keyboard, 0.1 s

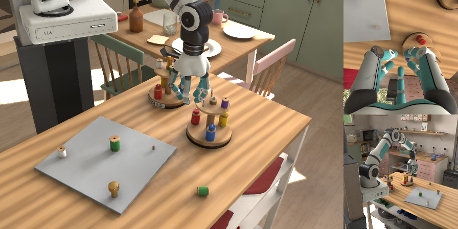R 81 566 876, 1 100 0, 100 -1 6, 36, tips 0 -26 146, 25 -8 146, 15 21 147, -15 21 146, -24 -8 146. Base. Camera 754, 3 59 81, 100 -5 0

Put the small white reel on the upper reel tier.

> a22 f4 s6
